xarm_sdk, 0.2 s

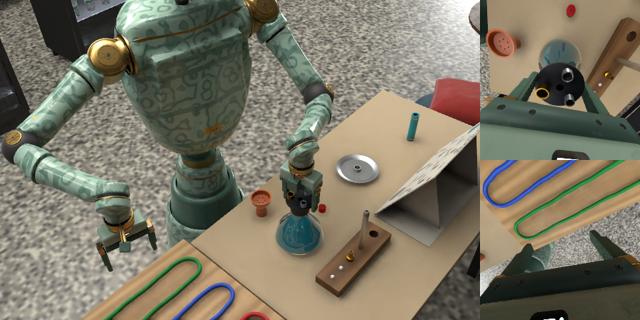R 415 -389 214, 0 0 -100, 0 -100 0, 110. L 472 99 174, 0 1 -100, 93 37 0, 83. Base. Camera 1249 -502 1213, -66 35 -67, 52 85 -6
right.set_servo_cartesian([414.5, -389.5, 213.7, 179.9, 0.0, 0.0])
right.set_gripper_position(850)
left.set_servo_cartesian([471.6, 98.5, 173.8, 179.9, -0.6, 111.7])
left.set_gripper_position(640)
base.move(0.0, 0.0, 0.0)

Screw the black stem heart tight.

right.set_servo_cartesian([415.3, -389.9, 213.2, 180.0, 0.0, 0.0])
left.set_servo_cartesian([471.3, 97.4, 168.5, 180.0, -0.5, 106.2])
left.set_gripper_position(562)
base.move(-0.1, 0.0, 0.0)
